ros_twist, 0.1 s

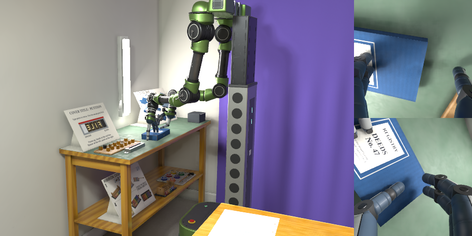R 502 -101 63, 57 25 -79, 81 -35 47, 28, tips 0 -22 145, 12 23 147, -12 23 147. L 469 83 39, 3 -16 -99, -10 98 -16, 126, tips 0 75 146, 12 -73 147, -12 -72 147. Base. Camera -692 2249 618, 40 -90 -19, -91 -41 1

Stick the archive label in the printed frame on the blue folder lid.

right_twist: {linear: {x: -0.006, y: 0.001, z: 0.019}, angular: {x: 0.00, y: 0.00, z: 0.00}}
right_gripper: {position: 0.050}
right_thumb: {thumb_x: 0.000, thumb_y: 0.000, thumb_z: 0.000}
right_index: {index_x: 0.000, index_y: 0.000, index_z: 0.000}
right_middle: {middle_x: 0.000, middle_y: 0.000, middle_z: 0.000}
left_twist: {linear: {x: 0.005, y: 0.008, z: 0.080}, angular: {x: 0.00, y: 0.00, z: 0.00}}
left_gripper: {position: 0.124}
left_thumb: {thumb_x: 0.000, thumb_y: 0.000, thumb_z: 0.000}
left_index: {index_x: 0.000, index_y: 0.000, index_z: 0.000}
left_middle: {middle_x: 0.000, middle_y: 0.000, middle_z: 0.000}
cmd_vel: {linear: {x: 0.000, y: 0.000}, angular: {z: 0.00}}
